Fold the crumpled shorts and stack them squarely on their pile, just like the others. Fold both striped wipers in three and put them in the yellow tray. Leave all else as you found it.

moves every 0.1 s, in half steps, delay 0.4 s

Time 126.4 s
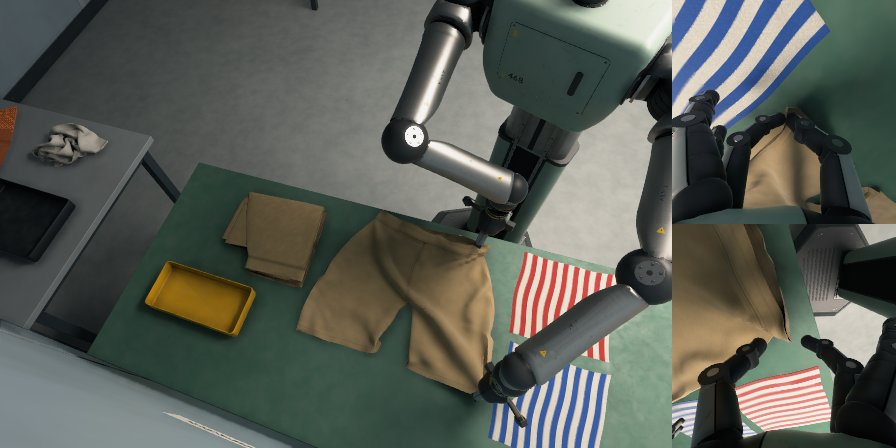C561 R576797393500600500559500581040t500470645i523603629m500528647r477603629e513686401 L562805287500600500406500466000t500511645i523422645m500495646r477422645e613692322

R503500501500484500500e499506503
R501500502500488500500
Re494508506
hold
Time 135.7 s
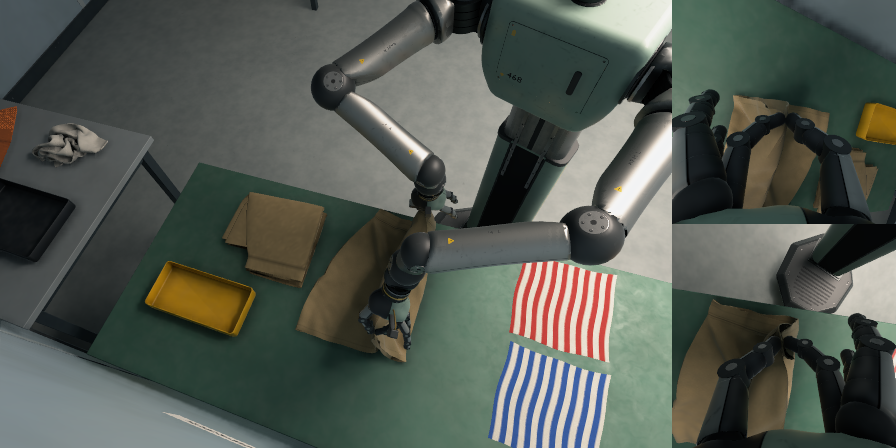C561 R533780411509597522599494486000t500489646i523578645m500506648r477577645e476677433 L490760318469590469405474518000t500510645i523422645m500494646r477422645e584672333

L504498500
hold
hold
hold
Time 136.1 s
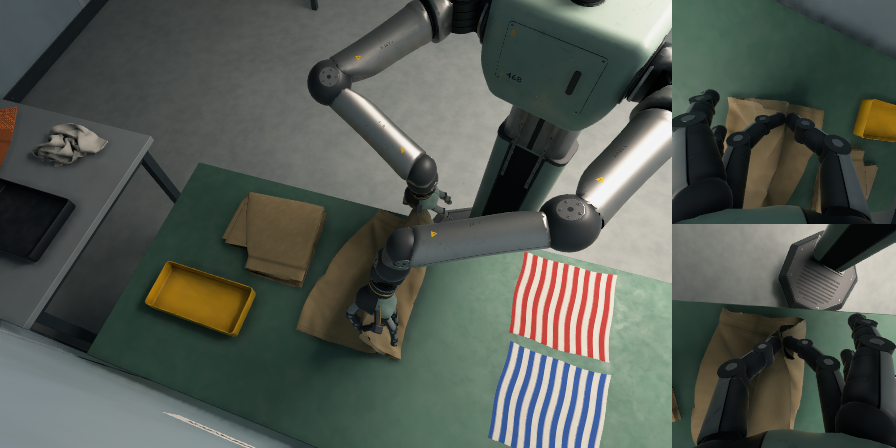C561 R530781413509597523598496479000t500489646i523578645m500506648r477577645e474677437 L484761320469590469405475520000t500510645i523422645m500494646r477422645e578673339

R503498501
R504498500 L504498500500502500500
hold
hold
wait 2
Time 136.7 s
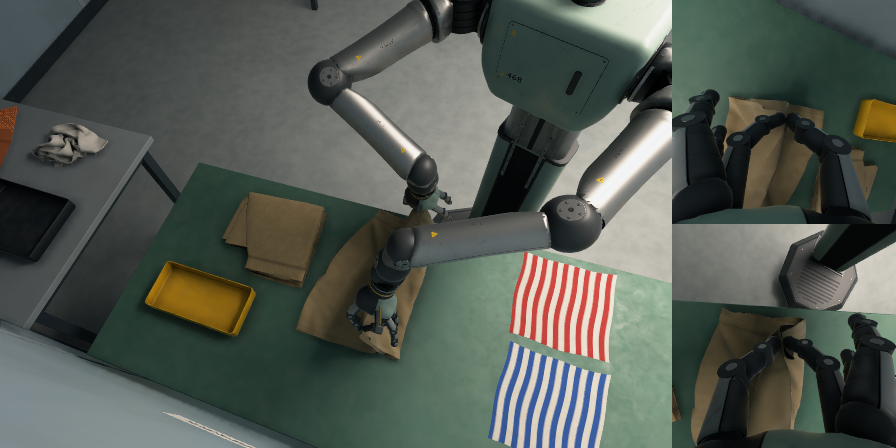C561 R530781413509597523598496479000t500489646i523578645m500506648r477577645e474677437 L484761320469590469405474520000t500510645i523422645m500494646r477422645e578673339

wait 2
L505498501
R504498500 L509498499
R509498499 L511496498 B501498499
R512498497 L514496496500498500500 B502497498
R512498497498498501500 L516498495 B503496497
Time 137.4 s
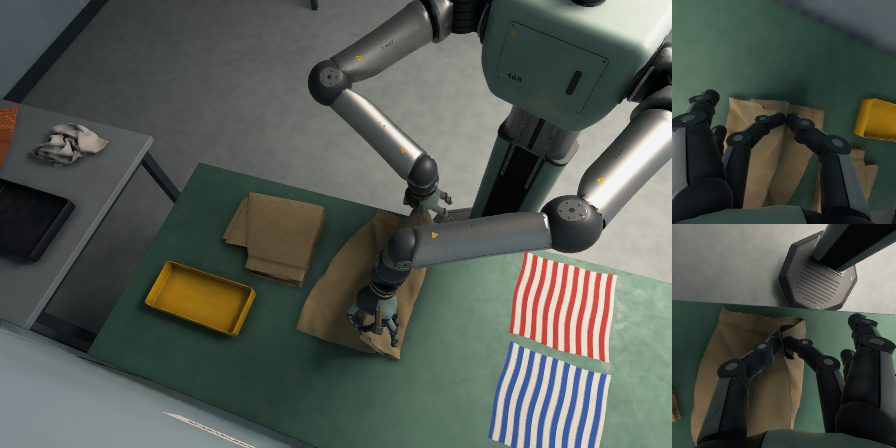C561 R530781412509597523598496479000t500489646i523578645m500506648r477577645e475677437 L484761320469590469406475521000t500510645i523422645m500494646r477422645e578673339

R514498496 L520500495 B503495497
R517498494500498500500e511498479 L525498492500498500500 B504493496
R524498493 L529496490 B504492495
R525498492500498500500 L530496488500498500500 B505491494
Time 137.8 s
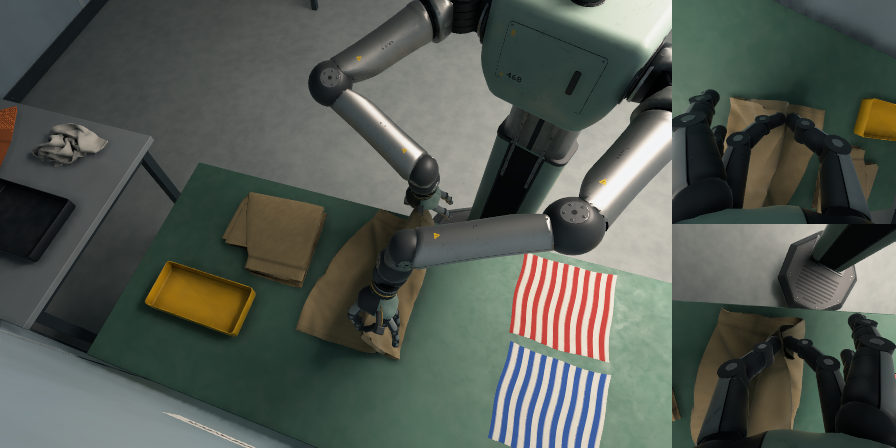C561 R531781412509597523598496479000t500489646i523578645m500506648r477577645e474677436 L485760320469590469406474521000t500510645i523422645m500494646r477422645e578672338

R525500492500498500500 L535498488500498500500 B505491494
R527500491500498500500 L538498486500496500500 B506490494
R531498490500498500500 L540498485 B506489493
R535498488500496500500 L544496485500498500500 B507488492
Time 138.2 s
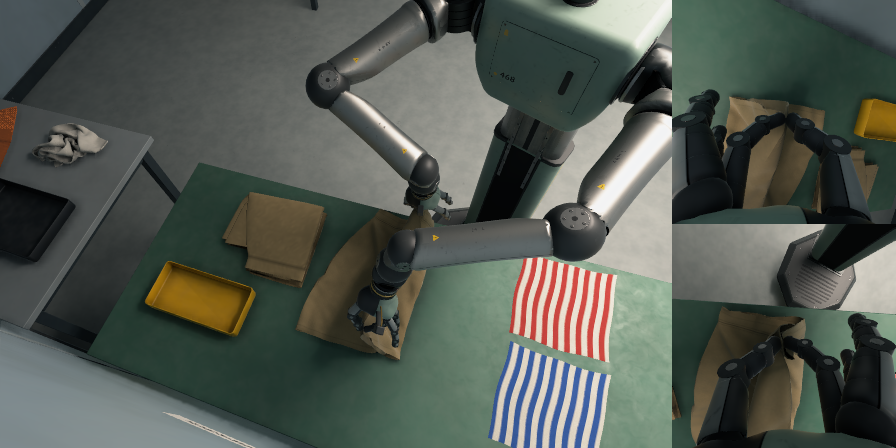C561 R531781412508597522598497479000t500489646i523578645m500506648r477577645e473677435 L485761320469590469406475521000t500510645i523422645m500494646r477422645e578672335

R535498488 L544498485500496500500 B507487492
R535498488500498500500 L546498484 B508487492
R537498487500496500500 L548498483500496500500 B508486491
R537500487 L550498481 B508486491
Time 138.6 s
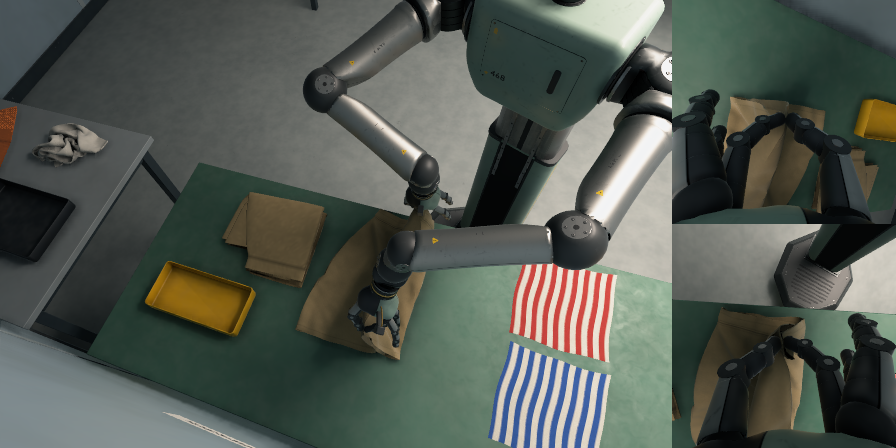C561 R531781412508597523598496479000t500489646i523578645m500506648r477577645e471679433 L485761320469590469406474521000t500510645i523422645m500494646r477422645e577672331

R538500486500496500500 L551498480500496500500 B508486491
R539498488 L551498480 B508486491
R540498485498496501500 L551498480500496500500 B508485491
R538498486498496501500 L552498482 B509485491
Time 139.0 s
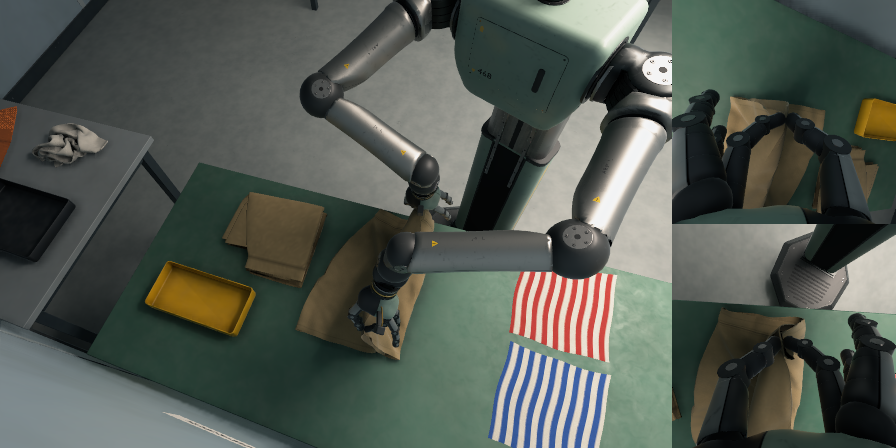C561 R531781412508597523598496479000t500489646i523578645m500506648r477577645e469680431 L485761320469590469406474521000t500510645i523422645m500494646r477422645e576671327

R538498489500496500500e528498469 L549498484499496498500 B509486491
R538500489 L548498483 B508486491
R538500486500498500500 L550498481500496500500 B508486491
R538498489500496500500 L548498483 B508486491
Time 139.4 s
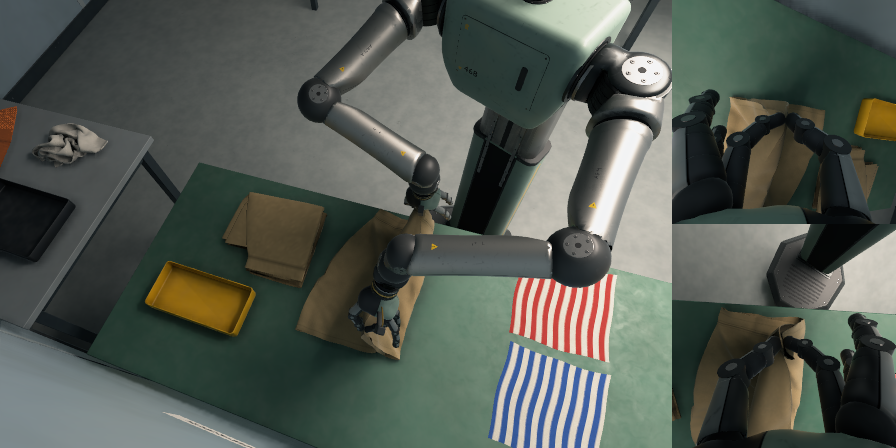C561 R531781412508597523598497479000t500489646i523578645m500506648r477577645e467682430 L485761320468590469406474521000t500510645i523422645m500494646r477422645e576671323

R536498490 L546498484500496500500 B508487491
R533500489500496500500 L544498485e533492489 B507487492
R530498491 L541498487500498500500 B507488493
R529498490 L539498488500498500500 B506489493
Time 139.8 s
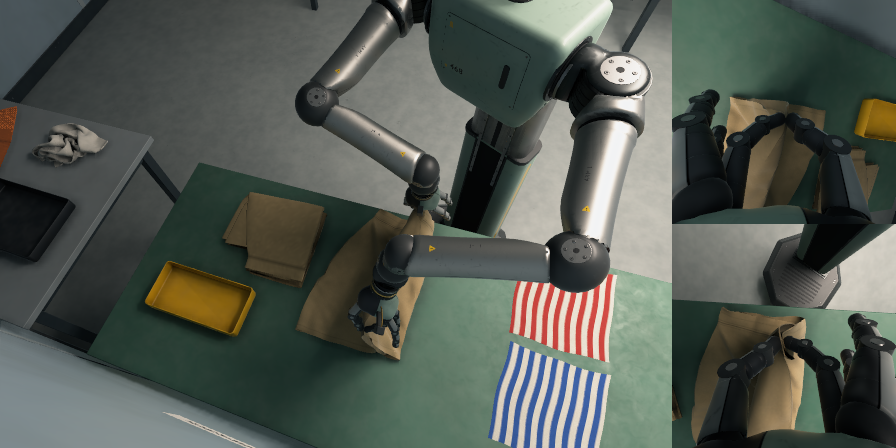C561 R531781412508597523598497478000t500489646i523578645m500506648r477577645e466683428 L485761320469590469406474521000t500510645i523422645m500494646r477422645e574670321

R527498491497498499500 L535498488500496500500 B506490493
R526498493 L531498490 B506490494
R523498495500498500500 L530498491 B505491495
R518500496 L525498492499498498500 B504493495
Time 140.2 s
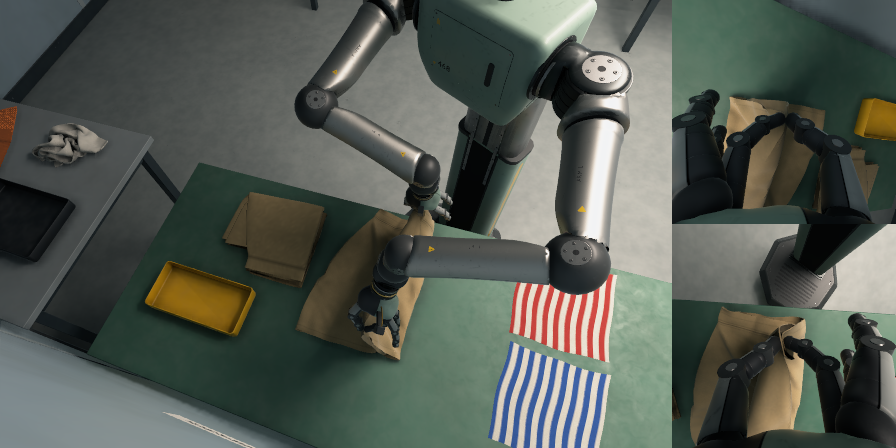C561 R531781412508597523598497479000t500489646i523578645m500506648r477577645e466684428 L485761320468590469406474521000t500510645i523422645m500494646r477422645e574669320

R517500497500498500500 L524496493 B504494495
R516498495 L520496495500498500500 B503494496
R512498497500498500500 L514498496 B502495498
R507498500 L509498499 B502497498
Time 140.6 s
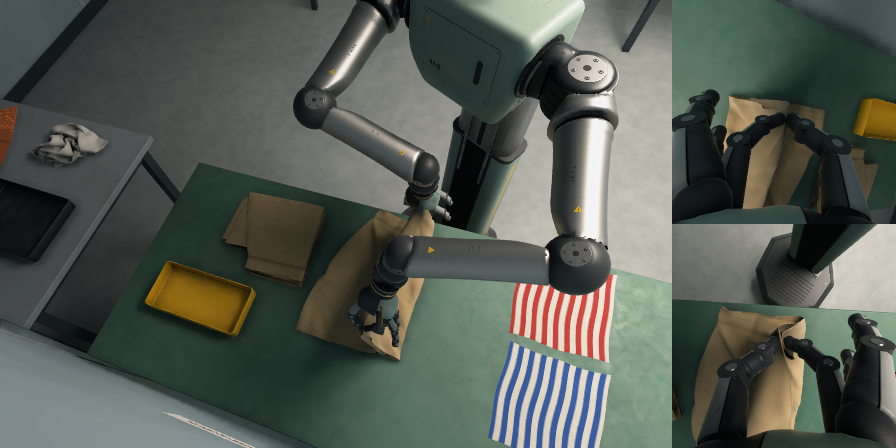C561 R531781412509597522598496478000t500489646i523578645m500506648r477577645e465685428 L485761320468590469406474521000t500510645i523422645m500494646r477422645e573669320

R505498501 L507496500
B501499499
hold
L500498504
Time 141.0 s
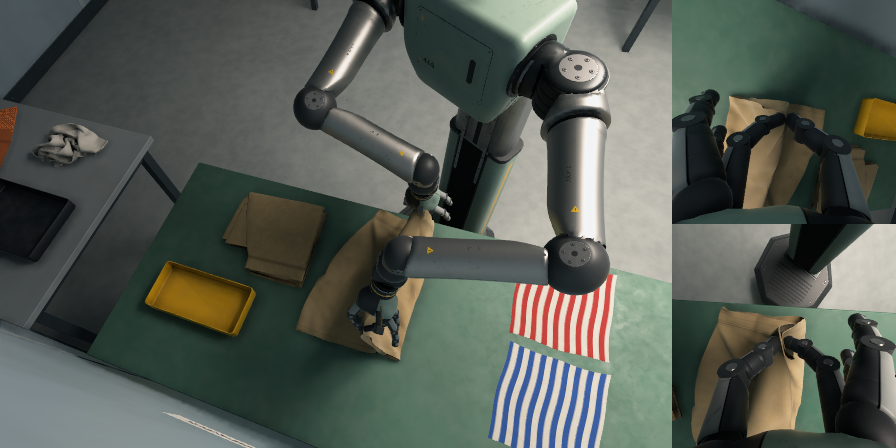C561 R531781412509597523598496479000t500489646i523578645m500506648r477577645e465686428 L485761320469590469406474521000t500510645i523422645m500494646r477422645e573668320

hold
hold
hold
hold
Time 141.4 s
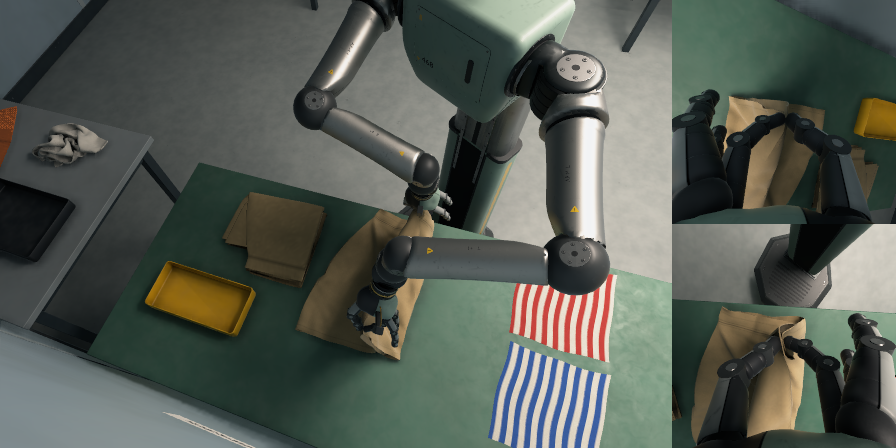C561 R531781412509597523598496479000t500489646i523578645m500506648r477577645e464686428 L485761320469590469406474521000t500510645i523422645m500494646r477422645e573668320

hold
R493502507501504502500 L488502507
R485504509501510502500e489488505 L473506514499502498500
R475506513499516503500e483474503 L459508518498506497500
R468508517500520504500e482470504 L450512521496506498500
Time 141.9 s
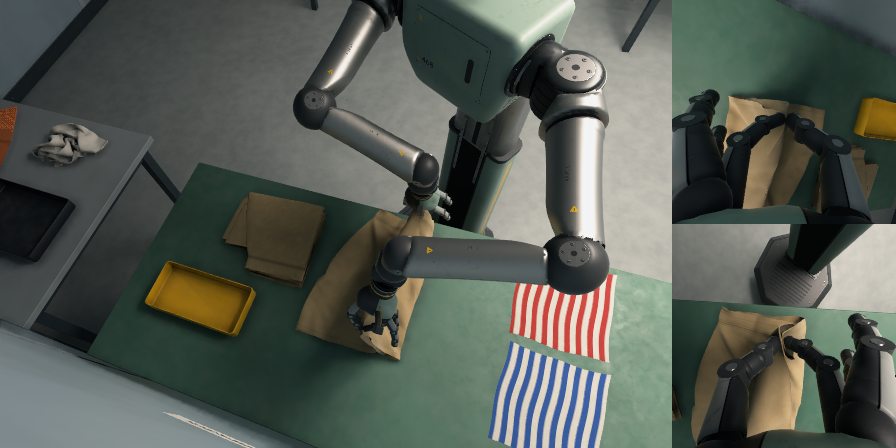C561 R530781412509597523598496479000t500489646i523578645m500506648r477577645e464686428 L485761320469590469406474521000t500510645i523422645m500494646r477422645e572668320

R465510519503522505500e477478512 L445518524497506499500
R465510519503522505500e475490517 L442522524497508499500
R467514518501524506500e474504523 L444524523496508498500
R468516517501524506500e475510525 L445526524496508498500
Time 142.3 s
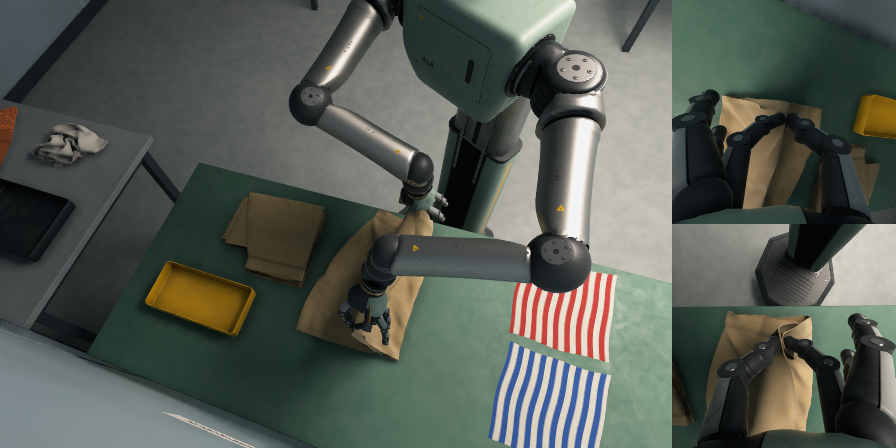C561 R527782414508597522595499470000t500489646i523578645m500506648r477577645e462683429 L478763322469590469406476524000t500510645i523422645m500494646r477422645e566669321

R469518519503524505500e477510523 L447528525498508497500
R471520518501524506500 L448530522498508497500
R472522515501524506500 L451532520498508497500
R473522514500522504500 L456536520500508496500
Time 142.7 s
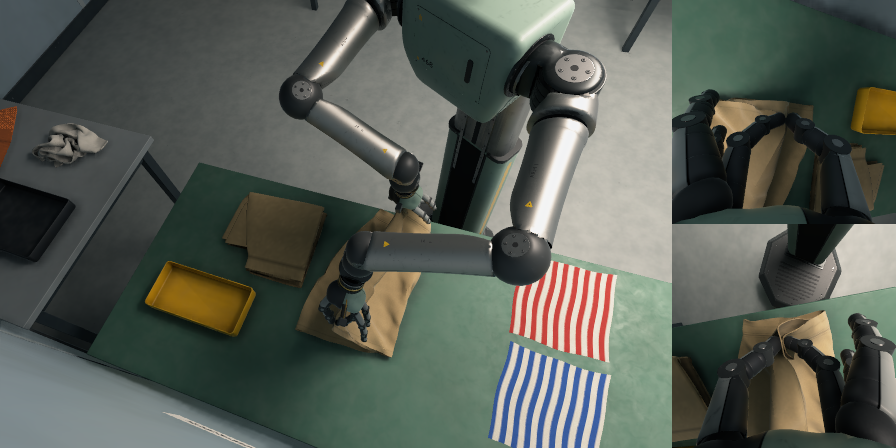C561 R519785417508597523589503454000t500489646i523578645m500506648r477577645e457681432 L465768327469590469407478529000t500510645i523422645m500494646r477422645e554672326

R476522515500522504500 L459538518500508496500
R479524515501524506500 L461538517500508496500
R480526512503524505500 L465542516500508496500
R481526511503524505500e491526524 L468542513500508496500
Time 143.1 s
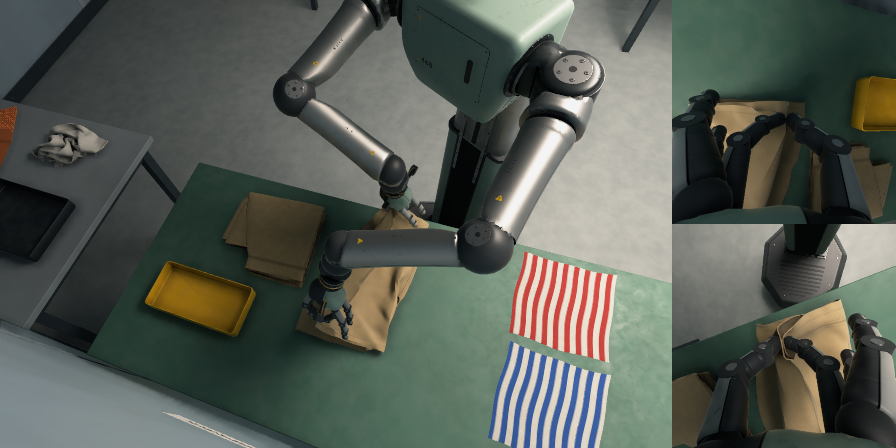C561 R512790420508597523579507439000t500489646i523578645m500506648r477577645e453683437 L454776332470591470408482535000t500510645i523422645m500494646r477422645e542677333

R486526511501522506500 L474540511500508496500
R489522509500518504500 L480532510499506498500
R493516507500514504500 L488526507499504498500
R498510504499510503500 L493518504499504498500
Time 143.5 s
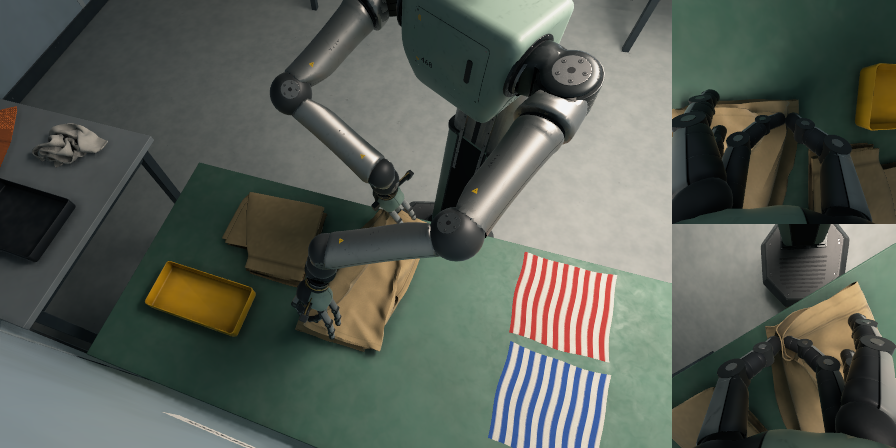C561 R507796422509597523566511426000t500489646i523578645m500506648r477577645e450687442 L446785335472592472410485541000t500510645i523422645m500494646r477422645e532682342

R501506502 L498508504
R501502502500502500500 L501502502
hold
hold
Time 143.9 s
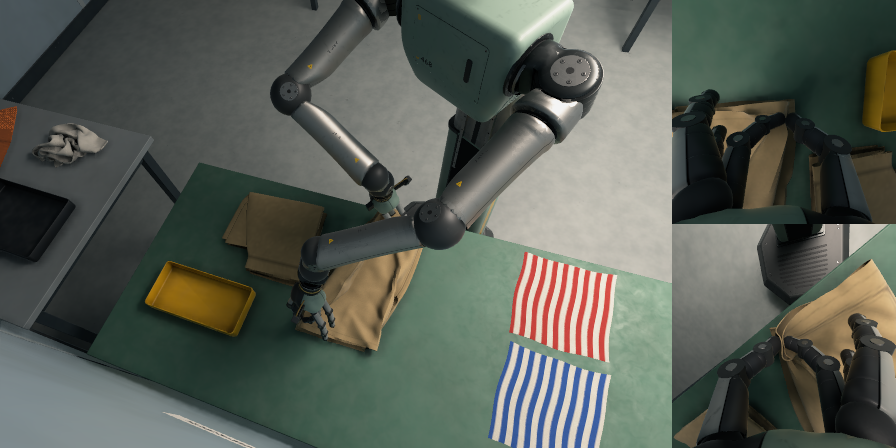C561 R505800424508597523556514418000t500489646i523578645m500506648r477577645e449691445 L441793336474593473411488544000t500510645i523422645m500494646r477422645e526687350

hold
hold
hold
R499498503 L501498502
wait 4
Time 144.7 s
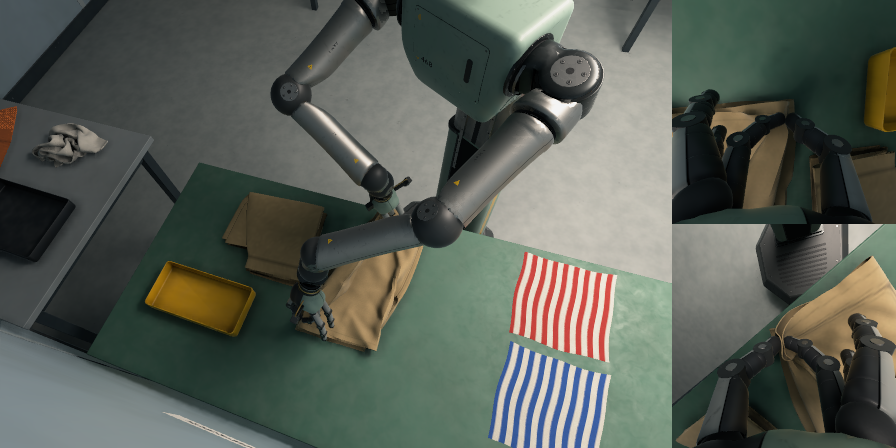C561 R505801424509597522555514418000t500489646i523578645m500506648r477577645e449692446 L441794336474593473412488545000t500510645i523422645m500494646r477422645e525688351

hold
R501502502499506503500 L499500503
R500504504499512503500 L495504503500502500500
R499506505498518504500 L493510504502502499500
R498508504496524505500 L492512502501502497500
R499508505495526508500 L492514502501504497500
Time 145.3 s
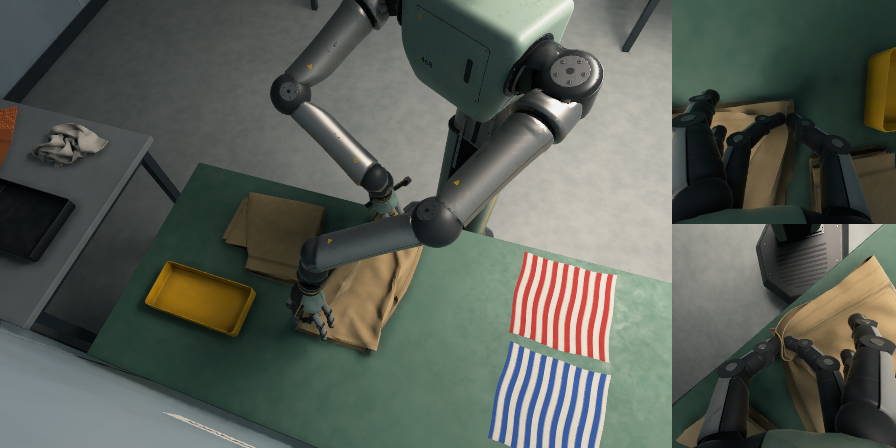C561 R504801424509597522554514417000t500489646i523578645m500506648r477577645e449692446 L441794336474593473412488545000t500510645i523422645m500494646r477422645e525688352

R499508505495528508500 L493516504501504497500
R499510505497530507500 L495518503501504497500
R499510505497530507500 L497518502
R499510505495528508500 L499518503499502498500
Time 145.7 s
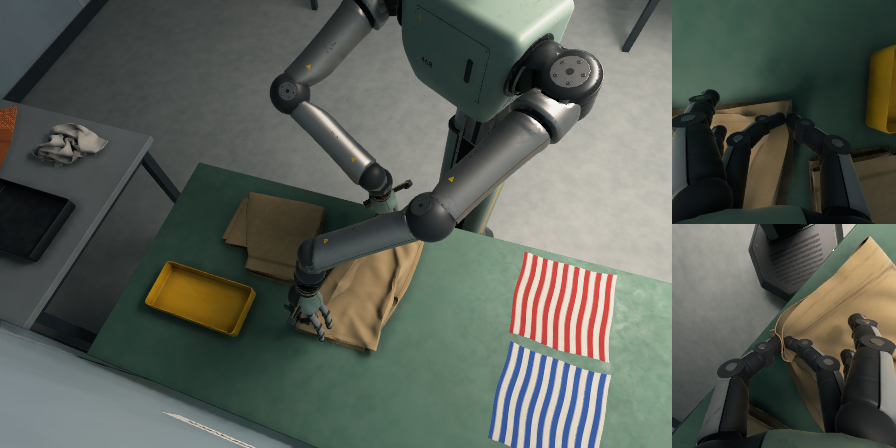C561 R504803424509598519541514410000t500489646i523578645m500506648r477577645e448694448 L439796337475593475412489547000t500510645i523422645m500494646r477422645e523690356

R498510504494528506500 L501520502499504498500
R499510503494528506500 L504522502501504497500
R500510504495528508500e499508510 L502518503500502500500
R499508505497526507500e500506507 L496508505499502503500
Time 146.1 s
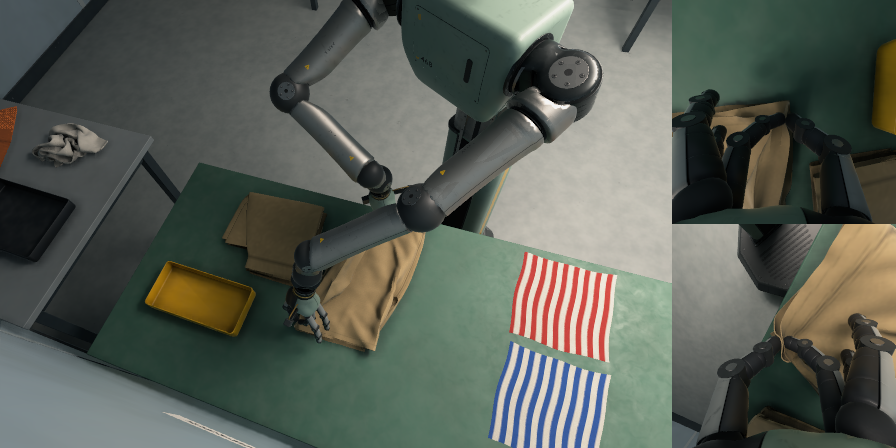C561 R503805425507599515519513403000t500489646i523578645m500506648r477577645e447697452 L437801337476594476413490549000t500510645i523422645m500494646r477422645e519694363

R499508505496522505500 L504506502498502501500
R501506502498518504500 L513508499499500498500
R503504501499514503500 L512508500501500497500
hold
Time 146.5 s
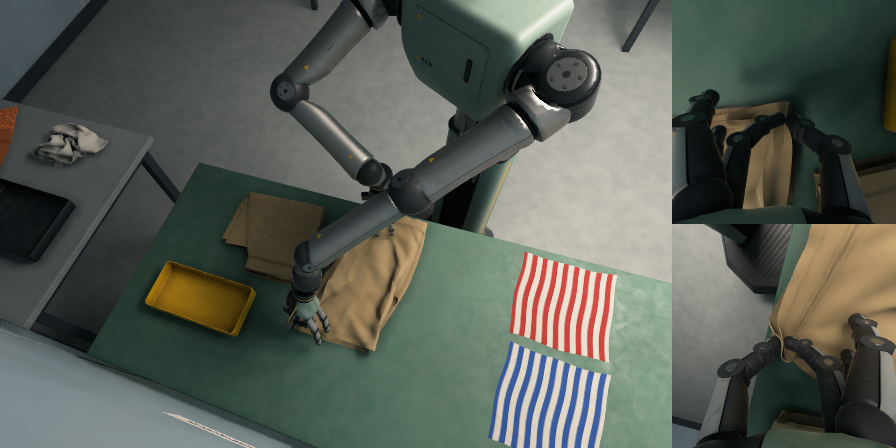C561 R502807426505599510498510401000t500489646i523578645m500506648r477577645e446700455 L436806337476594477414491551000t500510645i523422645m500494646r477422645e515700377

hold
hold
hold
hold
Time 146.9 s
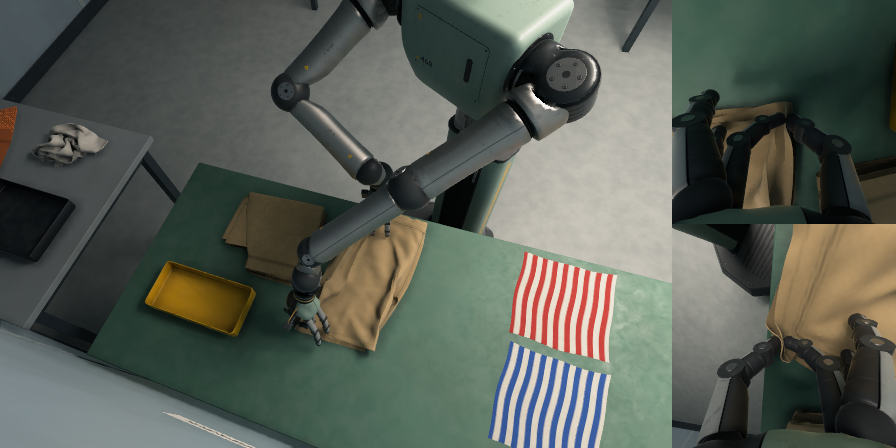C561 R502809426504600508485509401000t500489646i523578645m500506648r477577645e446701457 L437808338477595477415492552000t500510645i523422645m500495646r477422645e516703381

hold
Rt500528483i500501500m500460470r500501500 Lt500474485m500537473
Rt500515491i500508496m500476484r500509496 Lt500486492i500492496m500522486r500492496
Rt500493498i500514492m500506497r500514492 Lt500505499i500486492m500496498r500486492
Rt500481499i500520487m500523499r500520487 Lt500516500i500482489m500481500r500482489
Rt500478500i500516488m500526500r500518487 Lt500519501i500486491m500478501r500486491
Ri500512491m500521501 Li500490493r500490493
Rt500492500m500508500 Lt500507500i500493494m500492500r500493494
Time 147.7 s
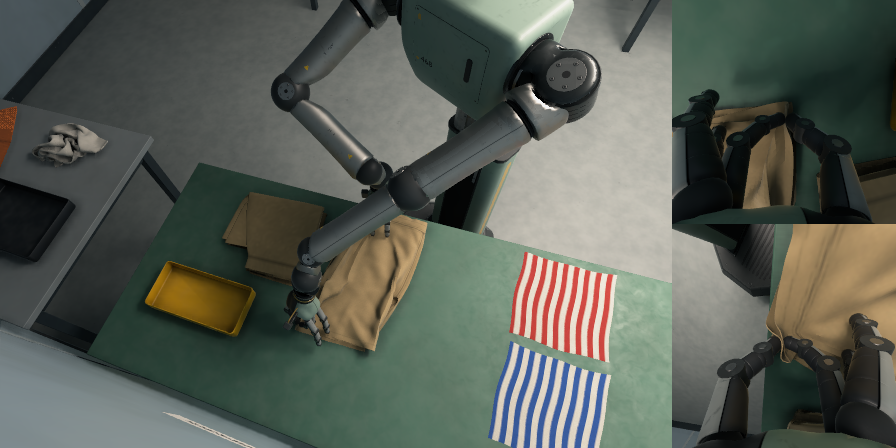C561 R502809426504600508486509401000t500489646i523580644m500506647r477580644e446701457 L437808337477595477415492551000t500511645i523420644m500494646r477420644e516703381

Lt500502500m500499500
hold
hold
hold
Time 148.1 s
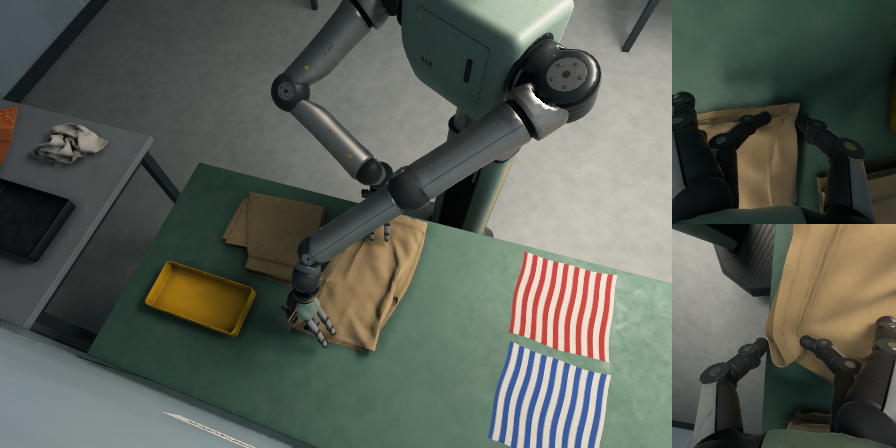C561 R502809426504600508486509401041t500471645i523600631m500529646r477601631e446701457 L437808337477595477415492551033t500526645i523402633m500475646r477402633e516703381

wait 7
R501492502498500501500 L509496499
R499474503 L512490500e498484478
R500456504 L512476504e497464445
R500444507500496500500 L509458506
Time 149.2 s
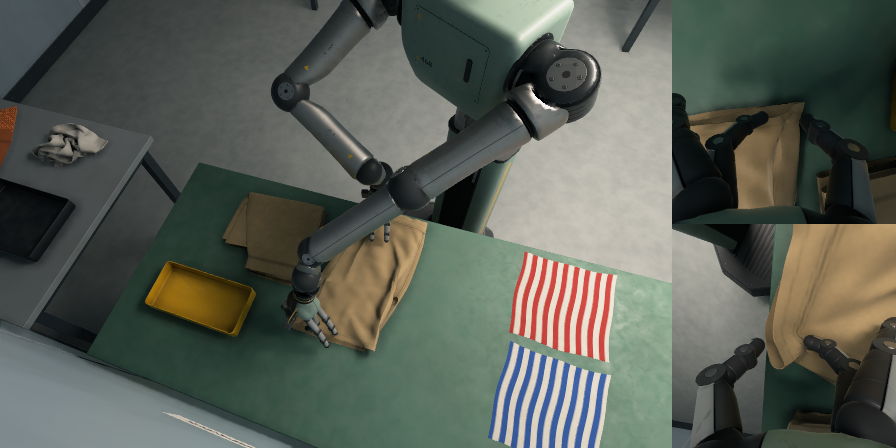C561 R502809426504600508486509401045t500468645i523603629m500531646r477603629e446701457 L437808337477595477415492551036t500528645i523398629m500474646r477398629e516703381

R499444505500488500500 L511452507
R500456504500478500500 L515454509502498499500
R499466505500470500500 L518456515503496501500
R497472507498466501500e492470491 L518458515504490502500
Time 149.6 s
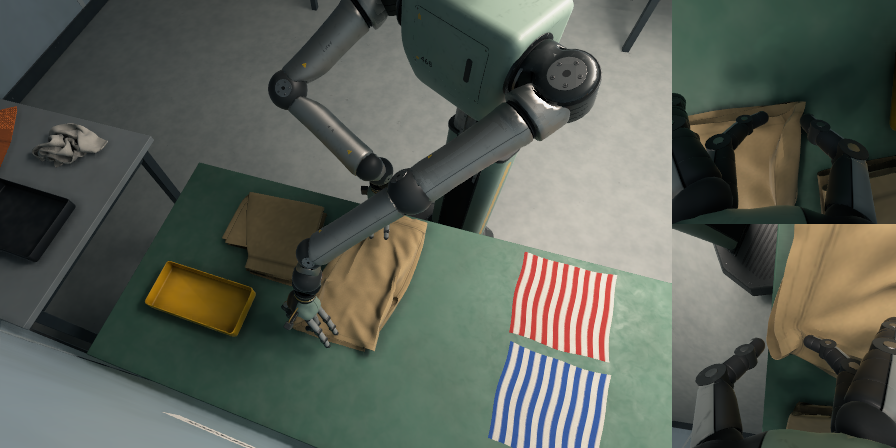C561 R502804427503600507485508401045t500468645i523603629m500531646r477603629e445699457 L437807337477595477414492551036t500528645i523398629m500474646r477398629e516699374

R498476504497466499500 L521462511505486501500e513482468
R499478503497468499500 L522464510507484500500e516486472
R498478504497468499500 L524464509505484501500
R498478504497466499500 L525464510505484501500
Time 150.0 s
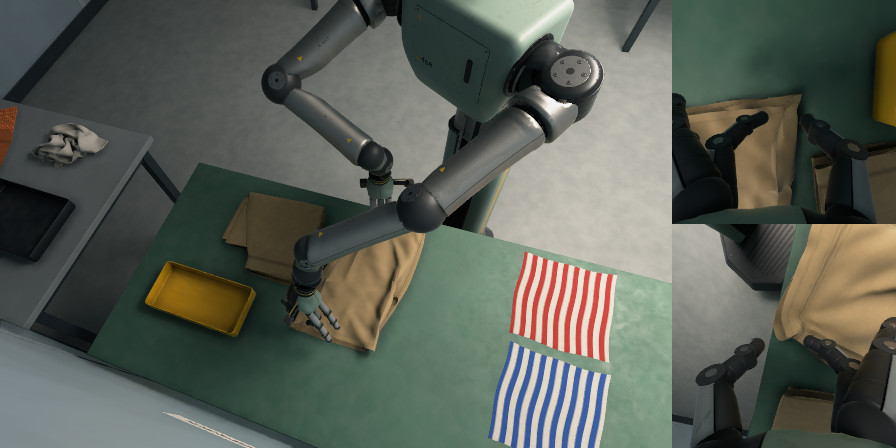C561 R501794428502600507501507400045t500468645i523603629m500531646r477603629e442693457 L439797339477594477414491550036t500528645i523398629m500474646r477398629e519688359

R498482504500466500500 L528466511505484501500
R498484504500468500500 L531466512505484501500
R499486503497468499500 L532468511505484501500
R499486503497468499500 L535472511505484501500
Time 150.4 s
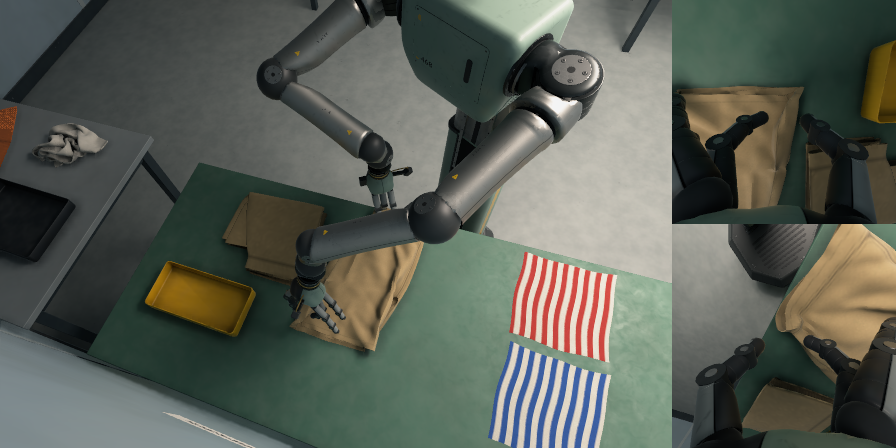C561 R500789428501600505525505403045t500468645i523603629m500531646r477603629e440688456 L443789341478595478409488539036t500528645i523398629m500474646r477398629e524683350

R498488504497468499500 L536472513505486501500
R498490504497468499500 L539472514505484501500
R498492504497466499500e496482500 L542474514505484501500
R499494503497466499500 L542478514505484501500
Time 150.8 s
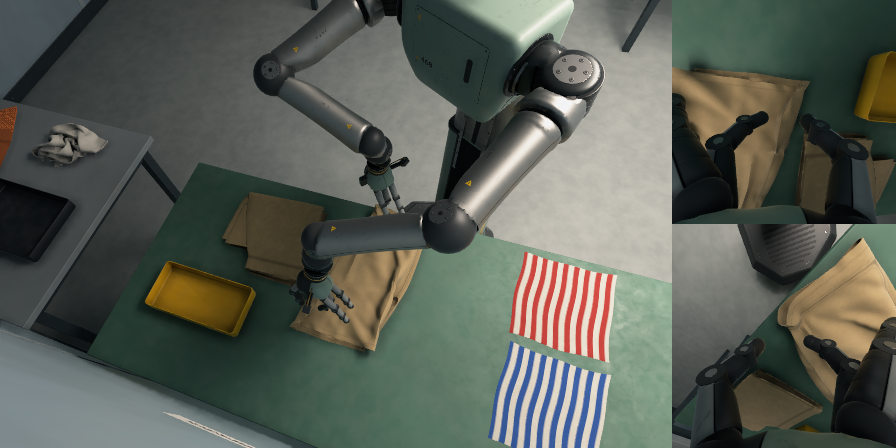C561 R499785429500600504549503413045t500468645i523603629m500531646r477603629e439684456 L450782343479596479405485527036t500528645i523398629m500474646r477398629e529679343

R501494502497468499500 L542482512503486501500
R499496503498472501500 L539484514503488501500e517486485
R499496503498476501500 L535488511504490500500
R499498503499482498500 L527490509503490501500
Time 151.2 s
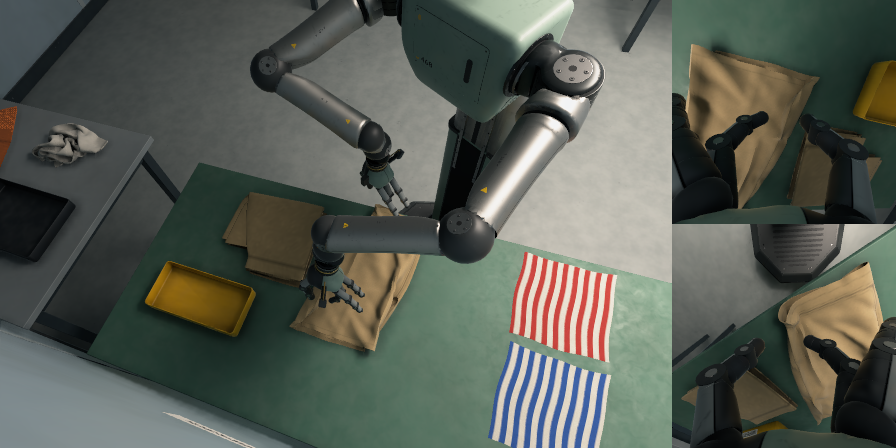C561 R499783429500600502569501428045t500468645i523603629m500531646r477603629e438681456 L458776346480596481403483515036t500528645i523398629m500474646r477398629e536676337

R499498503499488498500 L519494507503494501500
R501498502500494500500 L510496505
L504498502
hold
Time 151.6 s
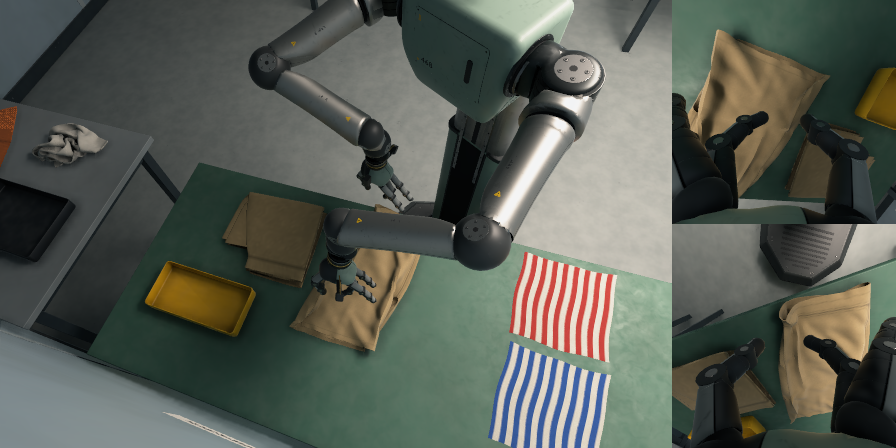C561 R498783429500600500583500444045t500468645i523603629m500531646r477603629e438680456 L466773348481596481402482506036t500528645i523398629m500474646r477398629e541674333

hold
R503502498500498500500t500497500m500503500
R507504493t500493500m500506500
R511506491500498500500t500490500m500509500
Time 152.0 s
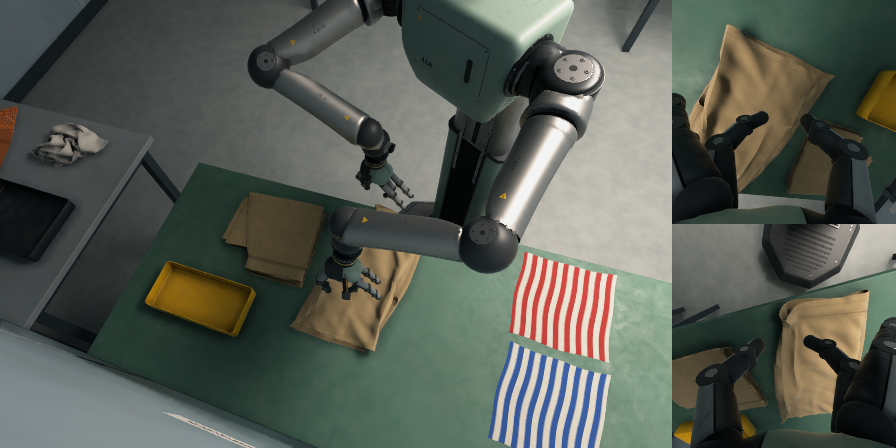C561 R498783430500600500586500449045t500468645i523603629m500531646r477603629e438679456 L468773349481597482402482503036t500528645i523398629m500474646r477398629e543674332

R513508490500496500500t500488500m500511500
R513510487498496501500t500488500m500512500
R515510486498496501500t500488500m500512500
R515510486500496500500t500488500m500512500
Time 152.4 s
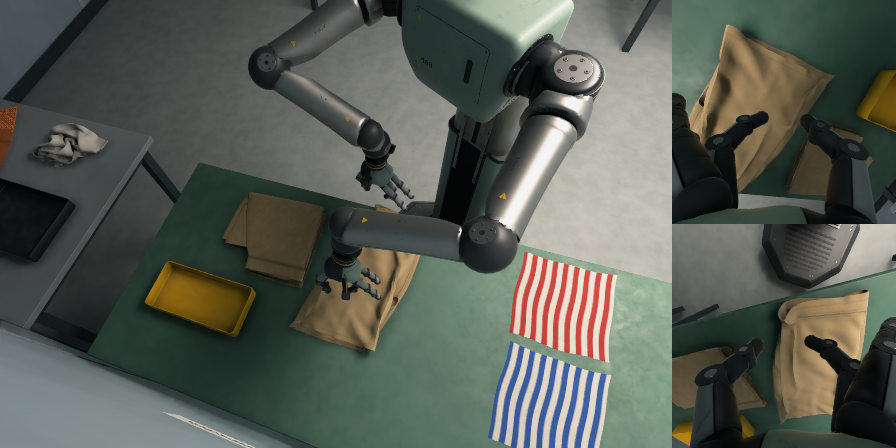C561 R499783429500600500587500450049t500466645i523603629m500533646r477603629e438680455 L468773349482597482402482503036t500528645i523398629m500474646r477398629e542674332

R512510486500494500500t500487500m500512500
R513512487500494500500t500487500m500512500
R513514487500496500500t500487500m500511500
R513512487500496500500t500487500m500511500
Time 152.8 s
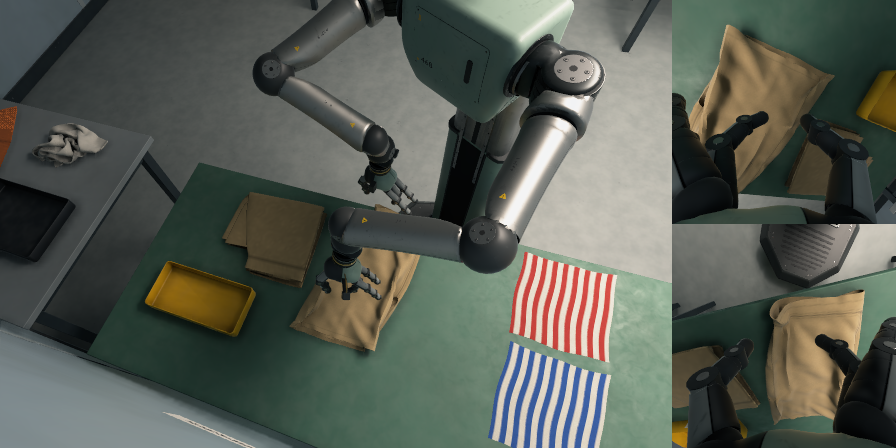C561 R501785426500600500588500452075t500453645i523603629m500546646r477603629e441682452 L468773349482597482402482503036t500528645i523398629m500474646r477398629e542674332

R512512488500496500500t500489500m500511500
R513514487500494500500t500492501m500510500
R512514488498494501500
R512514488498496501500t500495500
